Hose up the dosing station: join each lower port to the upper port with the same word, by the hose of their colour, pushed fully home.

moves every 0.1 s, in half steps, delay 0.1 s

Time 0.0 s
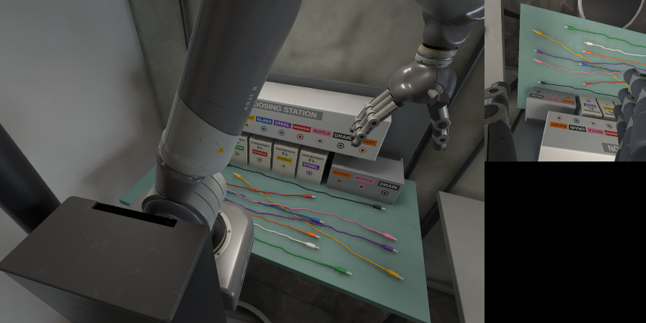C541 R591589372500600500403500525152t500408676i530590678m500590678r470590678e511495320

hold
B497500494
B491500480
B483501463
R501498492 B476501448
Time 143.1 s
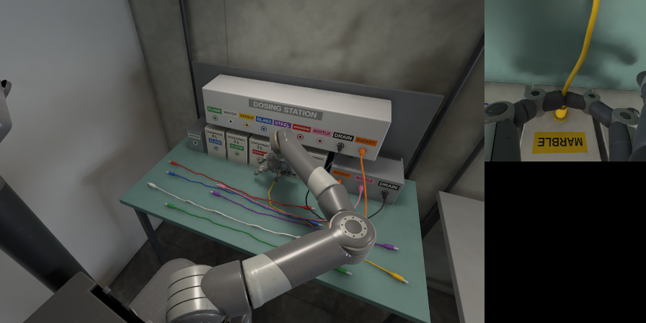C541 R539695456508591540405494531000t500487658i530604671m500507661r470604672e564637335

Rt500512493i500493504m500481487r500493503
Rt500510494i500493504m500483489r500492504
R499500497i500493503
R497500497r500496502
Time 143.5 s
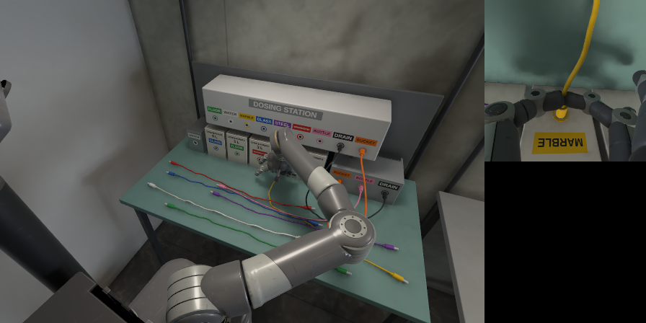C541 R539695456508592539405494531000t500487658i530598675m500507661r470598675e564637335

Rt500511493m500482488
Rt500513492m500479485
Rt500515490m500476482
Rt500517489m500473480
Rt500518488m500472479
R501500498t500512492i500508497m500481486r500508496
R500500500t500500497i500520489m500499495r500520489
R500500500t500491500i500523486m500512499r500522487e500506500
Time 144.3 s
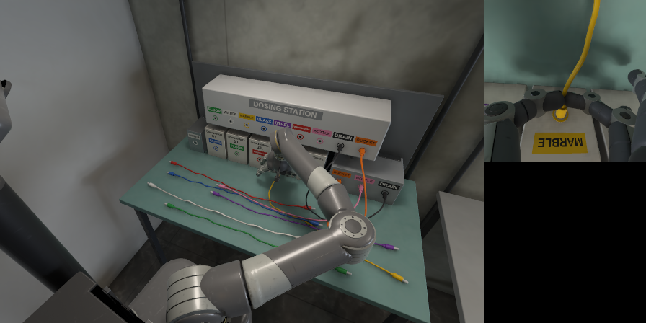C541 R539695456507592539405494531000t500487658i530599674m500507661r470599674e564637335

R500496500t500490500i500518488m500514499r500519487e501504498
R499480497t500490501i500514489m500514500r500513489e499494502
R500460496t500495500m500507500
R501452487500506500500t500499500i500504496m500501500r500505496
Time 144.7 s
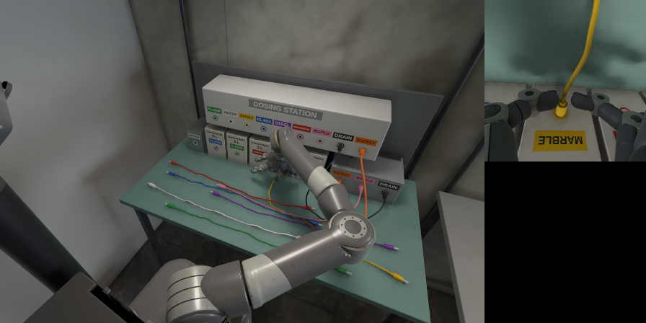C541 R538692456507592539405494531021t500477658i530622659m500521660r470621659e564635335

R503450477500516500500
R507452468498526499500e498464484
R509456463498532499500e497468486
R510458461497534501500
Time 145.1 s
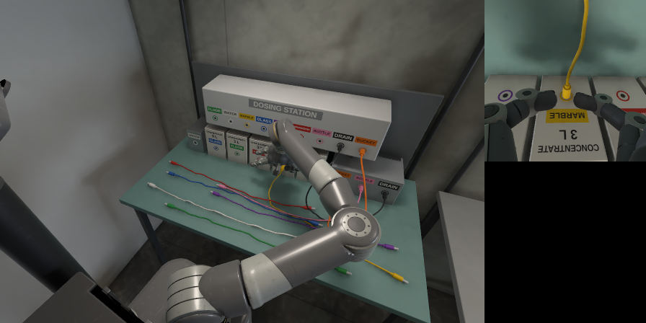C541 R540681450513592538411495545020t500477658i530624657m500521659r470625656e563628331

R511456457497536501500
R513456458497536501500m500500501
R512458460497536501500
R514460460497536501500e491464485
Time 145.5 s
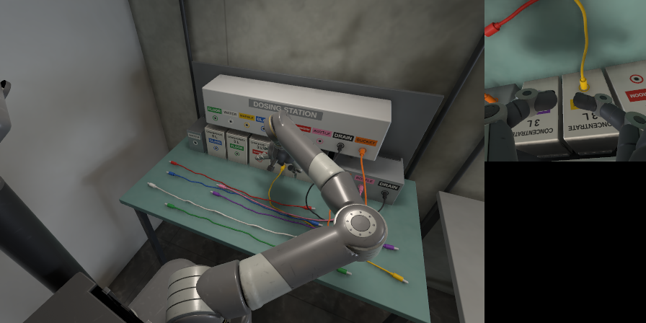C541 R542672441522592532426494567020t500477658i530624657m500521660r470625657e562618327

R514460460497536501500e490466487
R515462463497536501500e489464489
R515462465497536501500e487462490
R516462466497536501500e486464492
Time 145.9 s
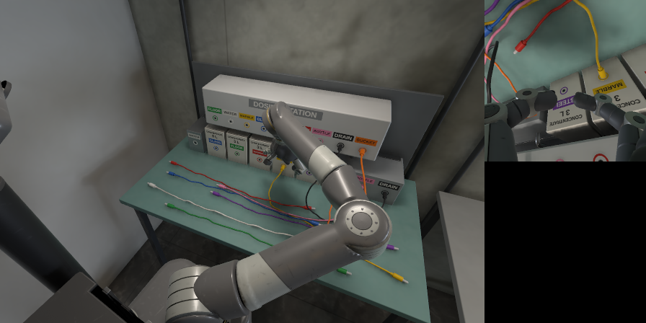C541 R545664433528593525445494583020t500477658i530624657m500521660r470625657e560612324

R516464468497538501500
R518466468497536501500
R517468470499536502500
R519468471499536502500
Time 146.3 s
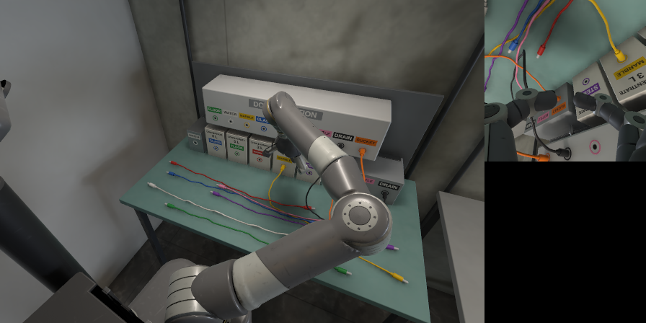C541 R549655424533593514474495596020t500477658i530624657m500521660r470625657e556603321

R520470472497536501500e486476498
R519476475497536501500
R516482476499534502500
R515496480499528502500
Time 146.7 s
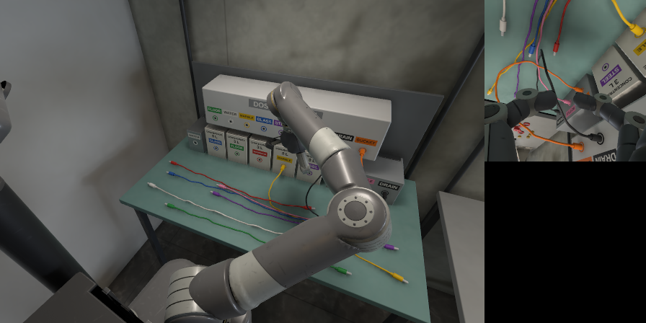C541 R554649418534594504502495600020t500477658i530624657m500521660r470625657e554598320

R512514488499522502500
R509540495500514500500
R506566500498508499500e520538508
R506588502498504499500e528554512
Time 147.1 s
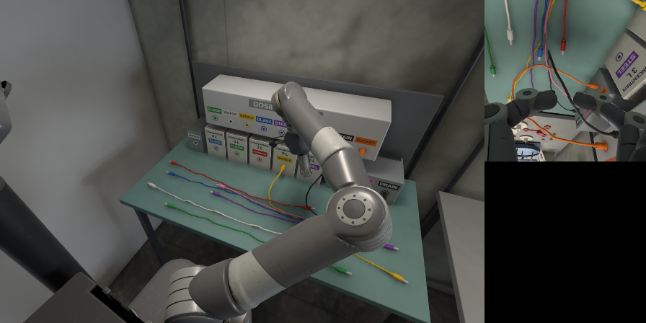C541 R556655415534594499517495598020t500477658i530624657m500521660r470625657e556602321

R504600506500502500500e528560510
R502606505e527564509
R501604507e524564510
R501598507e520560510
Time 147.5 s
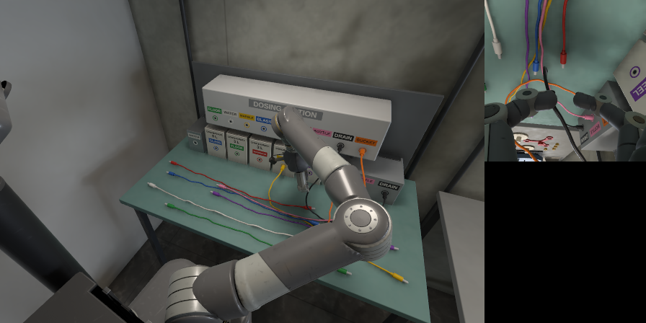C541 R557677417534594498518496598020t500477658i530624657m500521660r470625657e562616324

R500590504e517554507
R499570502e512546507
R500546500
R500524500
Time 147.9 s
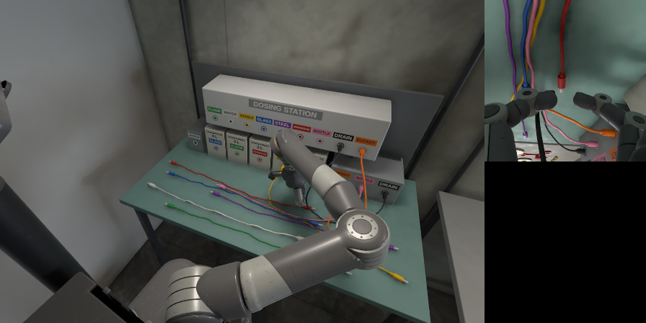C541 R557695418534594498518496598020t500477658i530624657m500521660r470625657e564626325

hold
hold
hold
R511516494500496500500
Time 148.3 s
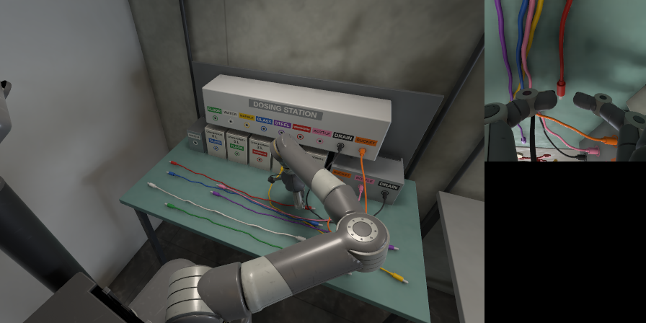C541 R557697418534594498518495598020t500477658i530624657m500521660r470625657e565626325

R520532489500492500500
R518538492
R510532498500498500500
R502522505
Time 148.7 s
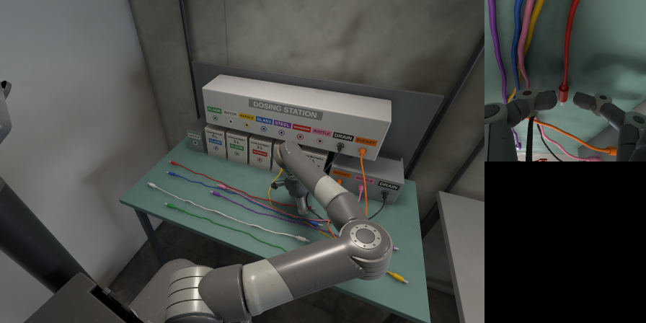C541 R560704416534594499514496599020t500477658i530624657m500521660r470625657e566630323

R497510512e501512509
R486504512e499510513
R478504506e498504510
R481508503e500504506
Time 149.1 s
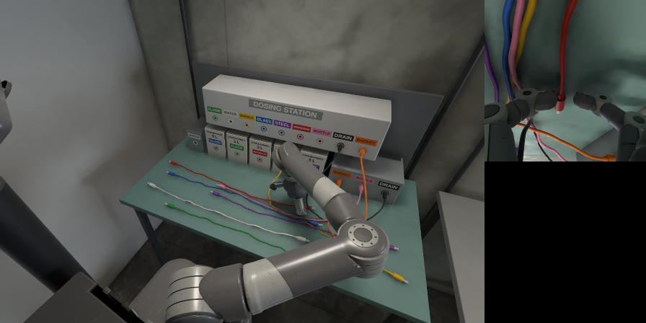C541 R558706418534594499514496599020t500477658i530624657m500521660r470625657e566632325

R493512501e501508503
R499510502
R500504500
hold
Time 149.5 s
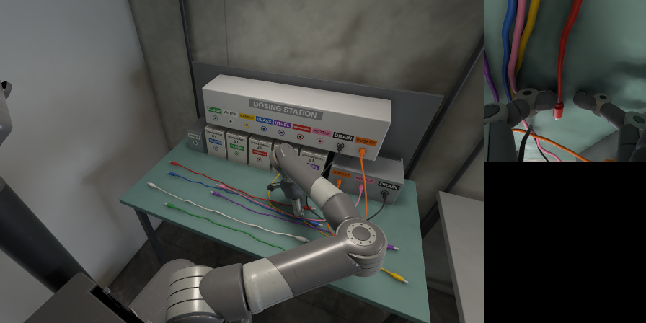C541 R557708418534594499514496599020t500478657i530625657m500521660r470625657e566633326

hold
Rt500504501m500495500
hold
Rm500495500
Rt500504500m500495500
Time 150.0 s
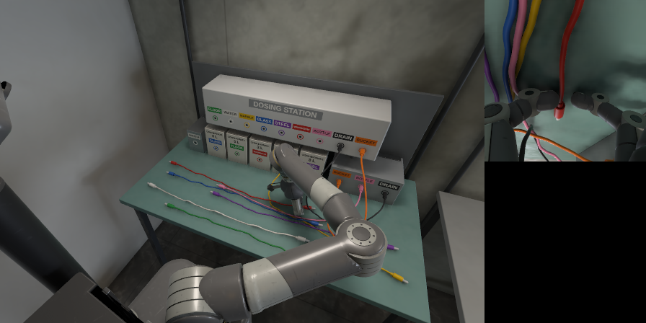C541 R557708418534594499514496599013t500481658i530625657m500517660r470625657e566633326

Rm500495500
Rt500503500m500495500
Rt500503500m500495500
Rt500504500m500495499
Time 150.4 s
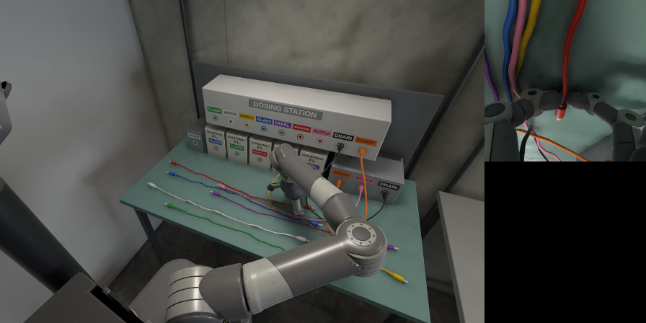C541 R557708418534594499514496599005t500484658i530625657m500511660r470625657e566633326

Rt500504500m500494499
Rt500504500m500494499
Rt500500499m500498499
Rt500508495i500497503m500486491r500498502
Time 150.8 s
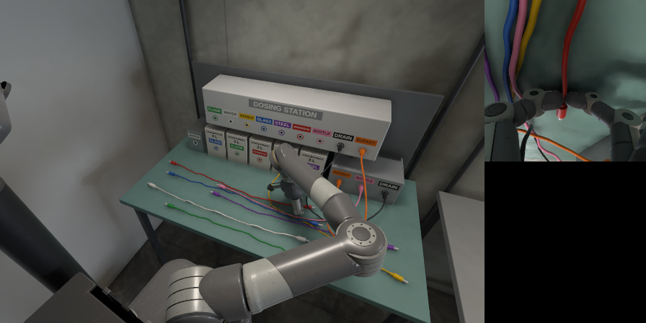C541 R557707418534594499514496599001t500485658i530625657m500509661r470625657e566633326

Rt500516490i500494505m500475482r500494505
Rt500521486i500493506m500469475r500492507
Ri500492506r500492506
Rt500519487i500492506m500470476r500492506
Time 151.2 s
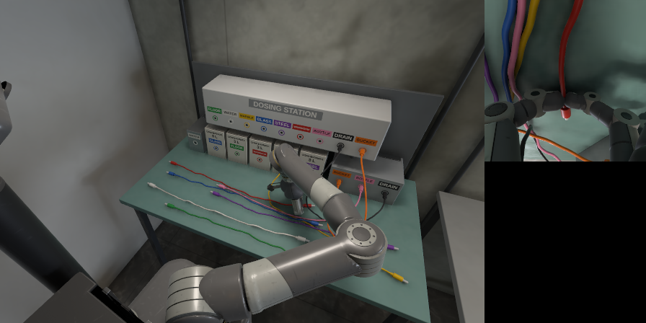C541 R557708419534594500514495599000t500487657i530622659m500508660r470618663e566633326

Rr500492506
Ri500492506r500492505
R501492498r500492505
R501472498r500492505
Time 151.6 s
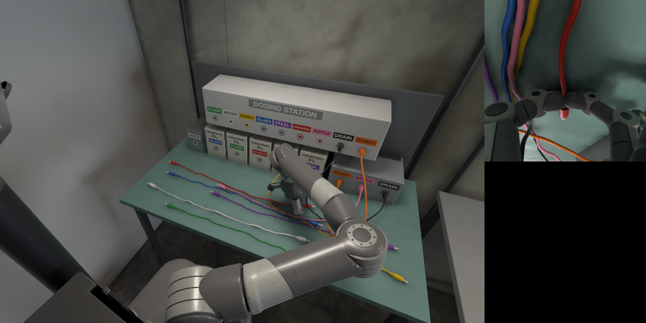C541 R557707418534594500514495599000t500488657i530618662m500507660r470608670e566633325

R500458500i500492506m500470476r500492505
R499454502t500516490i500492505m500473481r500492504e495476502
R500468500t500513492i500492505m500478485r500493504
R500486500t500510494i500492505m500483489r500494503
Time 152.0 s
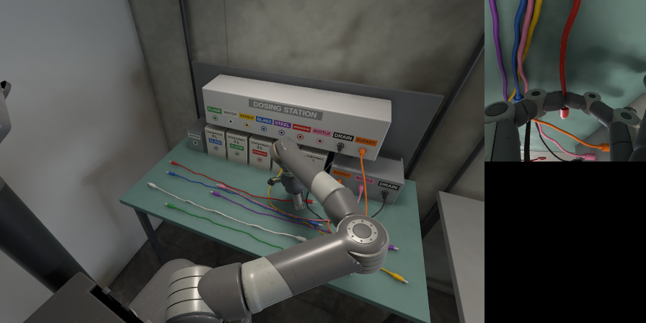C541 R557698418534594500514495599000t500488657i530608669m500507660r470599675e565628325

R500496500t500509495i500492505m500484490r500496502
Ri500492504r500499500
Ri500491504
Ri500492504r500500499
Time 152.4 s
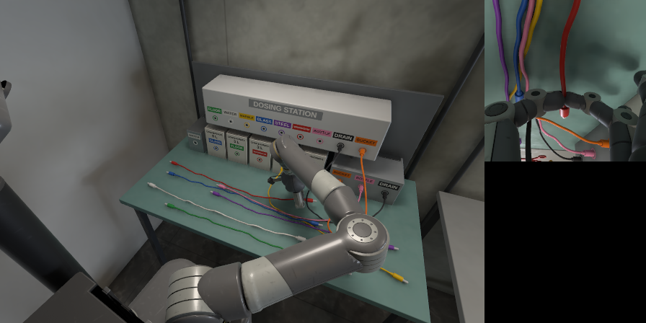C541 R557698418534594499514496599000t500487657i530599674m500507660r470596676e565627325

Rr500499500
R497496501i500498501
R491484501502500496500
R480474502503498493500
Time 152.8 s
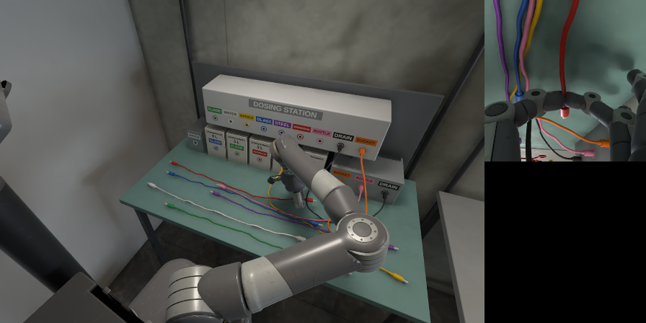C541 R556697419535594500514495599000t500487657i530594676m500507660r470595676e564626326

R462472502505498487500
R450470505507496483500
R438452509506490481500t500511494m500482488e478456528
R432434508502484479500t500512493m500480487e470444531
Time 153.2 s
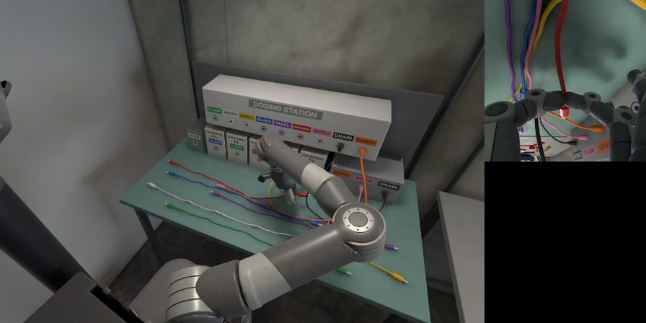C541 R548690420544590505511490599000t500487657i530594676m500507660r470595676e562621328

R430424508501480481500t500510495i500499501m500483490r500499500
R430422508501480481500t500509495m500484490
R428422511501478483500e460436522
R429426514502474484500i500501500
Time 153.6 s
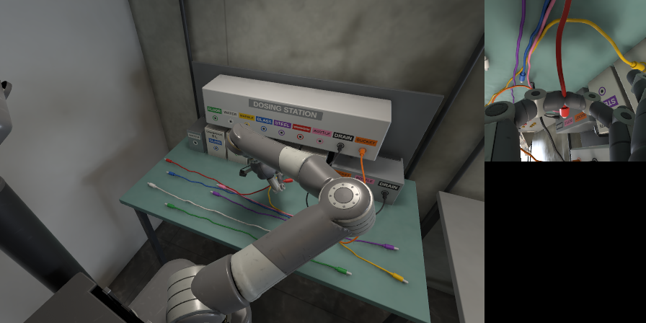C541 R530671422557581515491488599000t500487658i530593677m500507661r470593676e552603335

R435436516504470486500t500510494m500483489r500501500
R438446520502466490500t500511494m500482488
R445462523500464494500t500513492m500478485e487486505
R453478524500464496500t500515490m500476482e500504504
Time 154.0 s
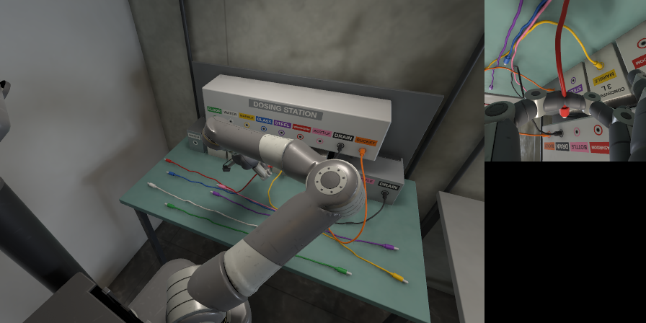C541 R517659427557576531466488593000t500488658i530595676m500507661r470595676e547596337

R461492525498464499500t500517489m500473480e509516504
R468504526497464501500t500519487m500470476e517526501
R474516526496464505500m500469475e522536500
R480524526493466506500e526544500
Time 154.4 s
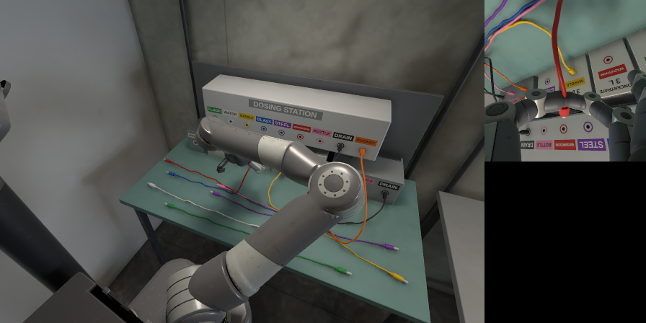C541 R509659432549576542444490582000t500488658i530595676m500507660r470595676e548599337

R486532529492466508500t500519487e528550501
R491540531490466509500e530554502
R496546531488466508500e526558504
R498552532488468508500e523558507
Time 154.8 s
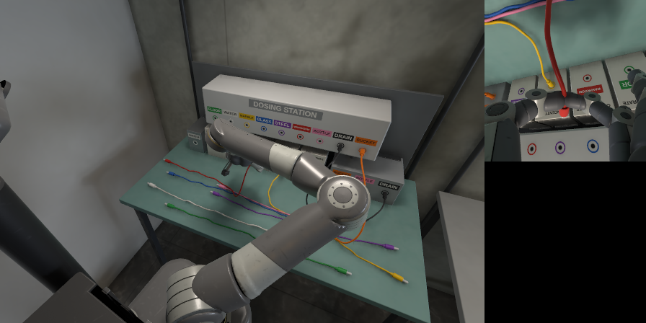C541 R506667439533582547425492566000t500488657i530595677m500507660r470595676e554609338

R498554532486468507500e517554511
R501556533486468507500
R502562536487468505500
R505562539490470504500
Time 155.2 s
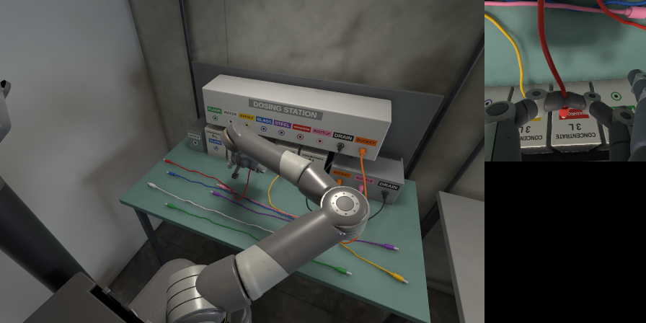C541 R506681448515589543410494543000t500488657i530595677m500507660r470595676e558623342

R511562546495476502500e504552521
R517556548497484501500e501550524
R515544541498492499500
R511526531
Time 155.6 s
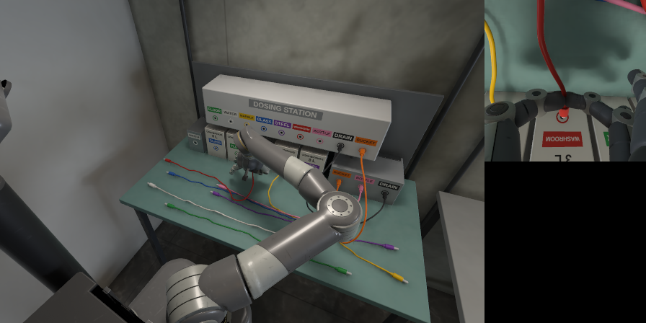C541 R508693456508591541405495531000t500488657i530595677m500507660r470595676e558631346

R505510515502500501500
R503502503502500501500i500499500
Rt500516489i500497501m500473480r500497501
Rt500513492i500495502m500478485r500493503
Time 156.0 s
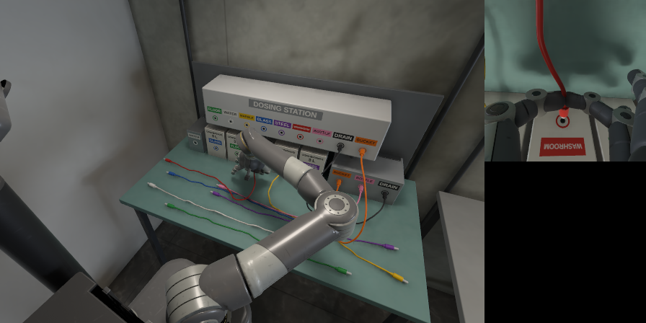C541 R509695459508591542405495531000t500488658i530594677m500507660r470594676e557633348

Rt500510494i500495502m500482489
Rt500509495i500498501m500483490r500498501
Ri500501499r500503499
Rt500510494i500503498m500483489r500504498
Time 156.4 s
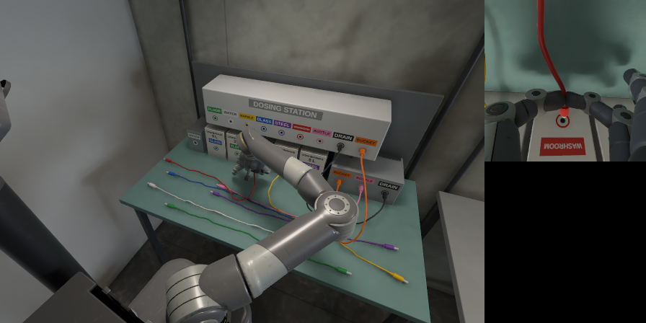C541 R509695459508591542405495531000t500488658i530590678m500507661r470590678e558633348

Ri500503498r500504498
R502498501i500503499
R505494509497500501500r500502499
R508492516
